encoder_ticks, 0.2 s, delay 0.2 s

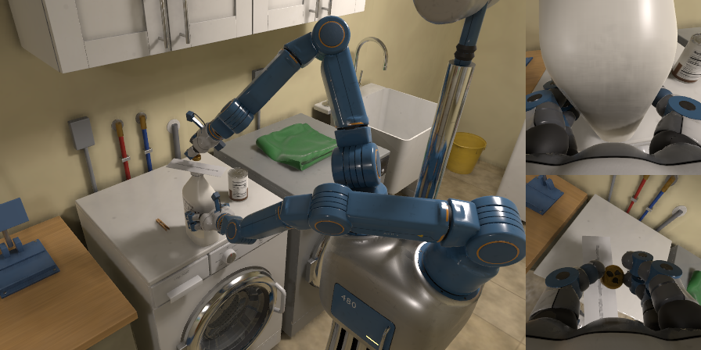R joints -28 -15 -67 129 75 -47 3, 251 -594 336, 14 -73 -67, -90 -37 22, 21, tips 0 -22 115, 15 19 116, -16 24 118. L joints -53 102 13 52 111 27 -63, 259 -550 116, -10 -95 -31, -99 10 1, 80, tips 0 52 116, 15 -52 118, -15 -51 117. Torso joints 290. Camera 847 340 932, -58 -62 -54, -74 68 2
1724,1873,1286,3519,2899,1509,2081,21,0,-22,115,15,19,116,-16,24,118,1450,3206,2200,2640,3306,2358,1329,80,0,52,116,15,-52,118,-15,-51,117,290

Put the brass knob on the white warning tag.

1720,1879,1298,3531,2900,1502,2095,6,0,-18,114,15,19,116,-14,18,116,1451,3207,2199,2639,3302,2358,1333,66,0,45,116,15,-45,118,-15,-46,118,290
